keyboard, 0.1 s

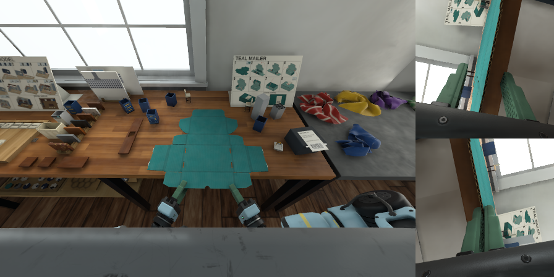R 100 557 207, -43 1 90, 0 -100 1, 2. L -94 556 213, 44 1 90, 0 100 -1, 44. Base. Head 0 50. Camera 1361, 0 77 64, 100 0 0

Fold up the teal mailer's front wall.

R> x2 L> x40
